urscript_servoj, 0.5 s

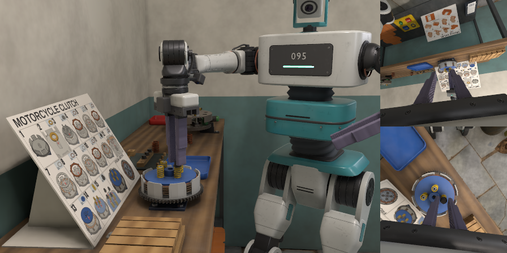R joints 88 14 -78 55 -98 98 -125, 592 -116 939, -1 0 -100, 24 97 0, 24. L joints 4 47 16 121 101 -82 -41, 415 216 997, 33 -80 -50, 92 38 0, 40. Torso joints 343. Base. Camera 1229 463 1196, -75 -63 -20, -64 77 -2
servoj([1.5335, 0.2365, -1.3695, 0.9628, -1.7101, 1.7138, -2.1903]) # right
rq_move(208) # right
servoj([0.0717, 0.8144, 0.2831, 2.1093, 1.7558, -1.4352, -0.7099]) # left
rq_move(175) # left
set_torso([0.343])
set_base([0.000, 0.000, 0.0000])

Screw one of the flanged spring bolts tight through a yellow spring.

servoj([1.5107, 0.2310, -1.3224, 0.9585, -1.7533, 1.7335, -1.8847]) # right
rq_move(255) # right
servoj([0.0705, 0.8134, 0.2825, 2.1089, 1.7545, -1.4347, -0.7115]) # left
set_base([0.000, 0.000, 0.0002])
